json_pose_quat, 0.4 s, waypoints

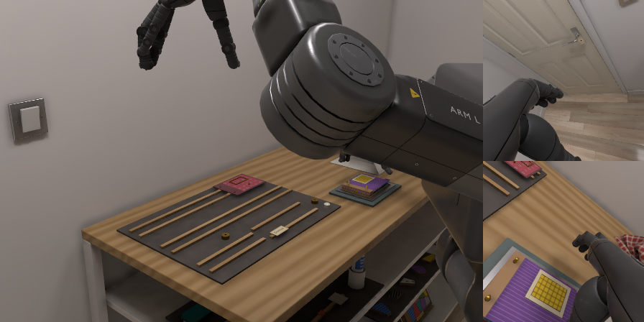R 77 -729 65, 5 6 -100, 83 -55 1, 96, tips 14 -35 108, 21 127 108, 4 127 109, -13 120 111, -31 116 93. L 465 82 531, 0 0 -100, -100 0 0, 96, tips 15 12 123, 21 -106 124, 4 -106 125, -13 -107 122, -28 -104 102. Base. Camera 331 787 646, 8 -93 -35, -100 -9 0
{"right": {"position": [0.077, -0.729, 0.065], "rotation": [0.014, -0.880, -0.473, -0.035], "gripper": 0.096, "thumb": [0.014, -0.035, 0.108], "index": [0.021, 0.127, 0.108], "middle": [0.004, 0.127, 0.109], "ring": [-0.013, 0.120, 0.111], "little": [-0.031, 0.116, 0.093]}, "left": {"position": [0.465, 0.082, 0.531], "rotation": [0.001, 0.707, -0.707, 0.000], "gripper": 0.096, "thumb": [0.015, 0.012, 0.123], "index": [0.021, -0.106, 0.124], "middle": [0.004, -0.106, 0.125], "ring": [-0.013, -0.107, 0.122], "little": [-0.028, -0.104, 0.102]}, "base": [0.000, 0.000, 0.000]}

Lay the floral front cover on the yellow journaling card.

{"right": {"position": [0.087, -0.728, 0.066], "rotation": [0.014, -0.882, -0.469, -0.034], "thumb": [0.015, -0.024, 0.116], "index": [0.021, 0.120, 0.116], "middle": [0.004, 0.120, 0.117], "ring": [-0.012, 0.115, 0.116], "little": [-0.029, 0.114, 0.095]}, "left": {"position": [0.466, 0.082, 0.531], "rotation": [0.000, 0.707, -0.707, -0.001]}}
